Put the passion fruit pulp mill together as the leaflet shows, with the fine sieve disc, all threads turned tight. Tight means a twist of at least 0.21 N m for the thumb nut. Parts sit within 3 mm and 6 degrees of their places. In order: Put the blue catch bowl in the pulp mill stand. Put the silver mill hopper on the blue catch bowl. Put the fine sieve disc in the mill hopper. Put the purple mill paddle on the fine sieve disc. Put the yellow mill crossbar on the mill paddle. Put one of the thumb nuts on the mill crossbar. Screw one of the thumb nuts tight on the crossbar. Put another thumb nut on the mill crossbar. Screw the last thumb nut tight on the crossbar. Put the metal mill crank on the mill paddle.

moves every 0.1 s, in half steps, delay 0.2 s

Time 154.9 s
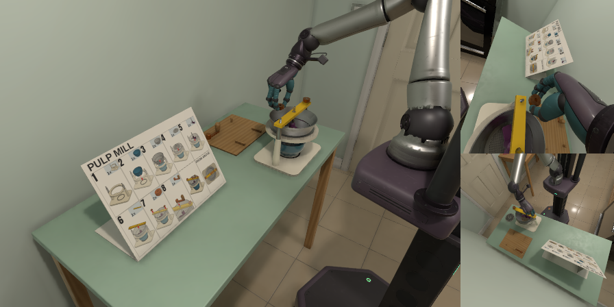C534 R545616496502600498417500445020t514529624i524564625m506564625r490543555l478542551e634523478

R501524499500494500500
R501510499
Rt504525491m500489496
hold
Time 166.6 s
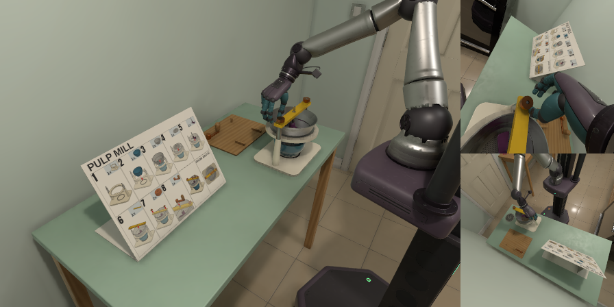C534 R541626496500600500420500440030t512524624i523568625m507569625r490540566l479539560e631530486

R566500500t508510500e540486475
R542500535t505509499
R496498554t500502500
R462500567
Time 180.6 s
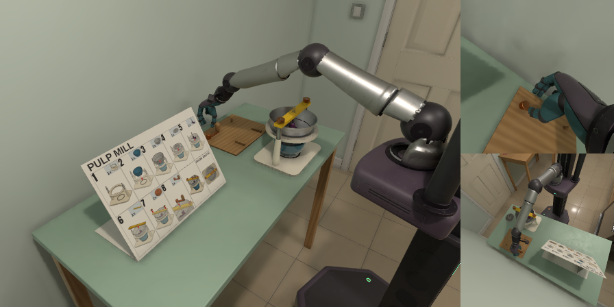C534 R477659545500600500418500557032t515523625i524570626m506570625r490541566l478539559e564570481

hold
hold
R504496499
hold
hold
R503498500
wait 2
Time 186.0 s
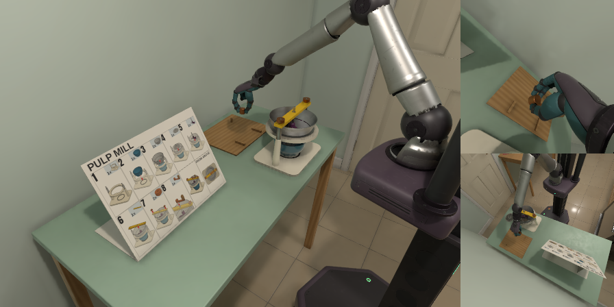C534 R516636533501600505413498549016t515531624i524562625m506562625r489543556l478542551e593531476

R612432464501492499500
R611432462503492497500
R610432464503494497500
R611432465504494499500
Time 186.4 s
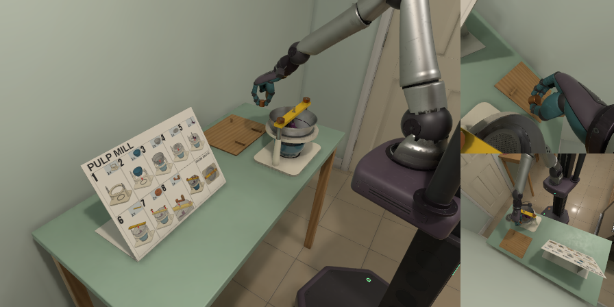C534 R534624527501600507411498545016t515531624i524562625m506562625r489543556l478542551e611520469

R611432465503492500500
R604450466503492500500
R587484472501492499500
R561518480501494499500
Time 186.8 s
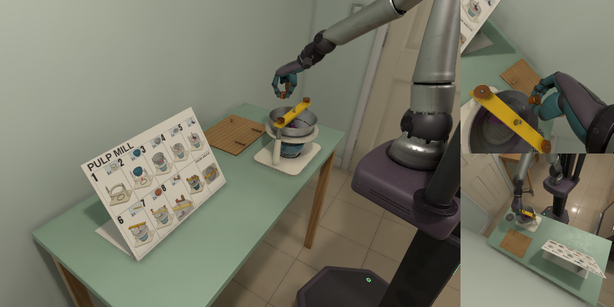C534 R553613521502600510409497542016t515531624i524562625m506562625r489543556l478542551e626512456

R533538488
R513538496
R504526499
R501514499
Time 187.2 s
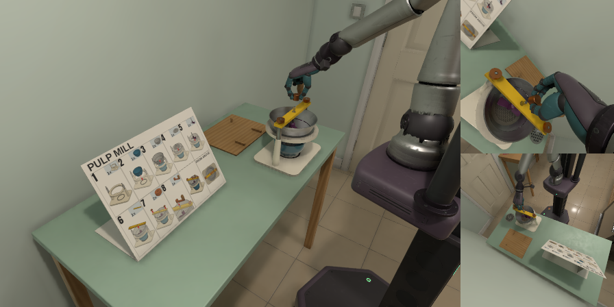C534 R563616517502599510408498539016t515531624i524562625m506562625r489543556l478542551e633511451

hold
hold
hold
R501508499506500500500t502514496i498490497
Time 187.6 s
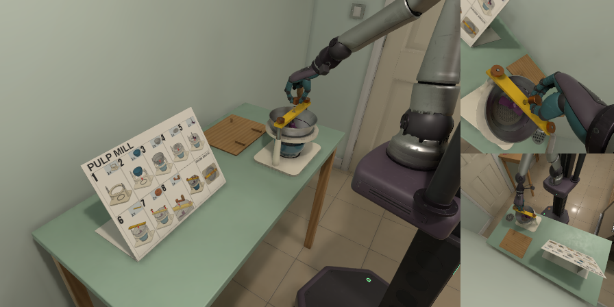C534 R563618517502599510408498539016t515531624i524562625m506562625r489543556l478542551e633511453

R501518499509500497500
R500526497507500499500
R500524497
R501520499
R503512500
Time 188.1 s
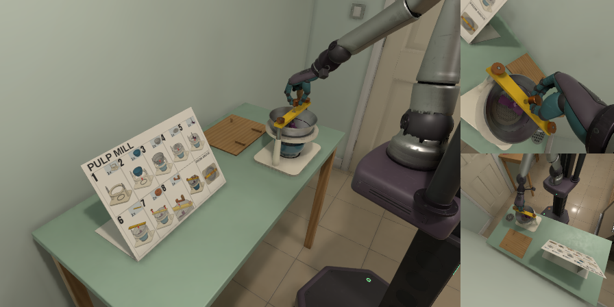C534 R562621517503599514408497539016t515531624i524562625m506562625r489543556l478542551e633512455

Rm500494497
hold
hold
R501504499501514499500
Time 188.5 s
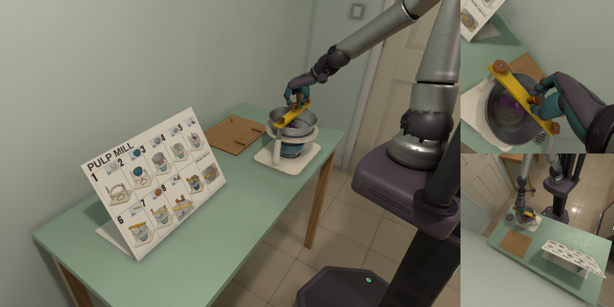C534 R562624518502599514408497539016t515531624i524562625m506562625r489543556l478542551e634513457

R501508499501528499500
R500512497500538500500
R500510497501540501500
R501508499501534501500
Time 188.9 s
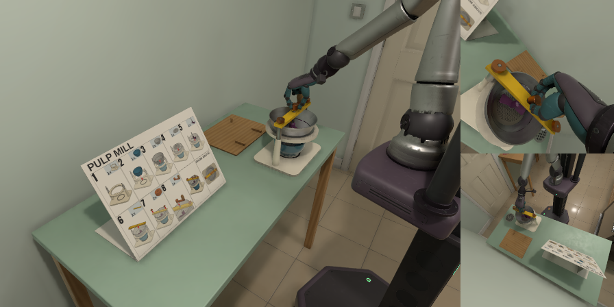C534 R562625518504599514412497547016t515531624i524562625m507561625r489543556l478542551e629512454

R500504500503526500500
hold
hold
R504502499500502500500
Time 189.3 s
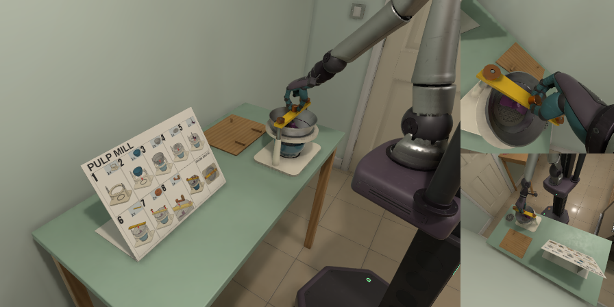C534 R562626517506599513421497562016t515531624i524562625m507561625r489543556l478542551e621511450

hold
hold
hold
Rt502508498i499495499m500497499
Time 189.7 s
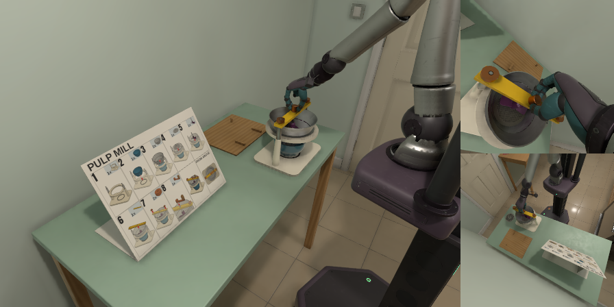C534 R562626517506599513423496564016t515531624i524562625m507562625r489543556l478542551e620511449

Rt500499500i500499500m500499500
Rt500498500i500502500m500502500
Rt500496500i500504500m500504500
Rt500494500i500508500m500508500r500499502l500499501
Rt500494500m500508500r501496504l501497503
Rt500497500m500504500r500499505l500499504
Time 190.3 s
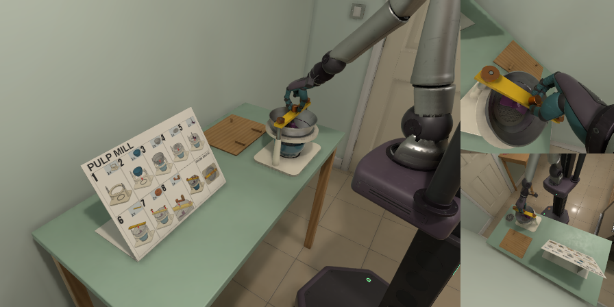C534 R562627517506599513423497564022t515528624i524565626m507565625r489543556l478542551e619511449

Rr500499503l501499503
Ri499500500r500501505l501499505
hold
Rl500500504
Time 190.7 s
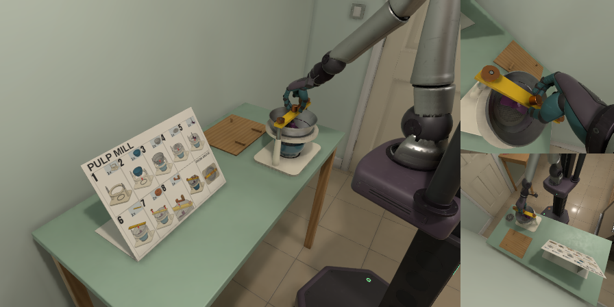C534 R562627517507599513423497564032t514523624i524571626m507570625r490541560l478540555e619511449

Rr500500502l500500502
hold
Rr500499501
R503494500t501494500i500506500m500506500r500499501
R501478499t501486500i500514500m500514500
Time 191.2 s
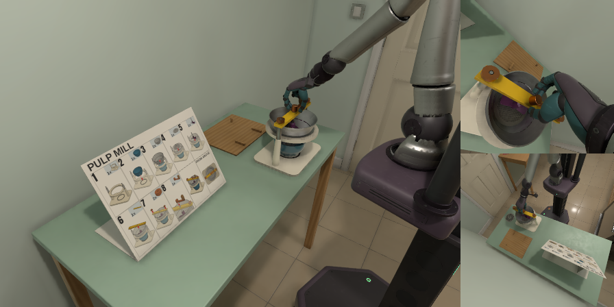C534 R562627517506599513423497564032t514523624i523571626m507570625r490541565l479539560e619511449

R501456499
R501440499
R506430497
R513422493499504504500
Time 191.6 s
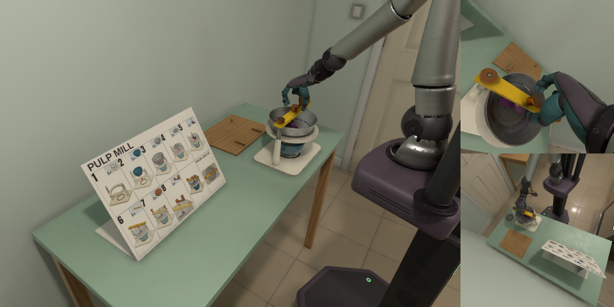C534 R562622517506599513423497564057t515511624i523583626m507583625r490540566l479539560e620510446

R521412485498510507500
R536404474497518514500
R546402464498522518500
R552408461497524520500
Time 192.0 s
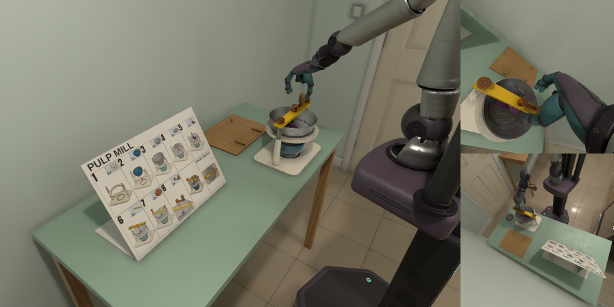C534 R564609516504599512425495566060t515509624i523584626m507584625r490540566l479539560e624508436

R547418465498522518500
R536436474497518514500
R526454481498514510500
R516472488
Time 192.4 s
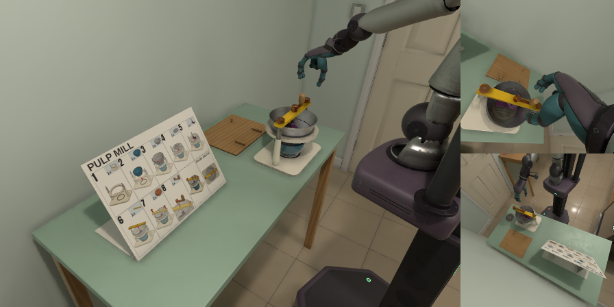C534 R572593509494599511437487577060t515509624i523584626m507584625r490540566l479539560e638509416

R510484493500504503500
hold
hold
hold
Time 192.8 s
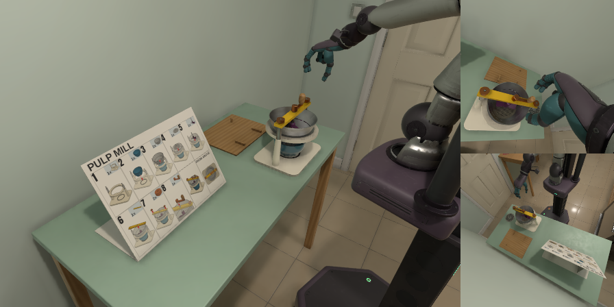C534 R574589508492599511440486579060t515509624i523584626m507584625r490540566l479539560e641510412

hold
hold
hold
R499502501
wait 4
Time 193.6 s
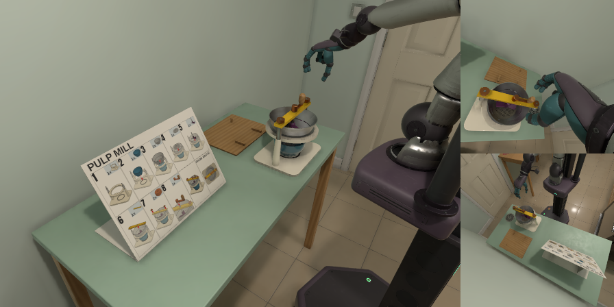C534 R574589508492599511440486579060t515509624i523584626m507584625r490540566l479539560e641510413

hold
R503500500
hold
hold
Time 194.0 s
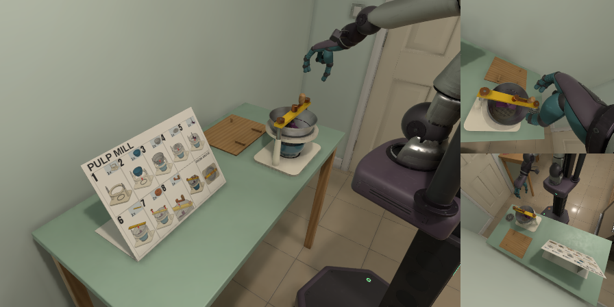C534 R574589508492599511440486579060t515509624i523584626m507584625r490540566l479539560e641510413

hold
hold
hold
hold
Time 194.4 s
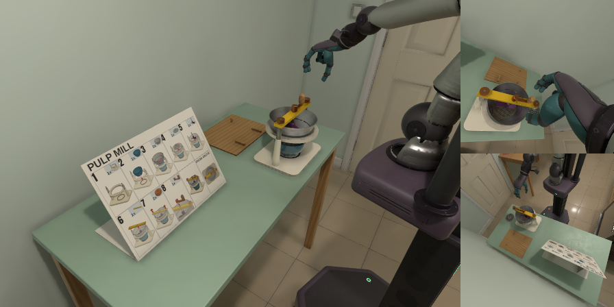C534 R574589508492599511440486579060t515509624i523584626m507584625r490540566l479539560e641510412

done
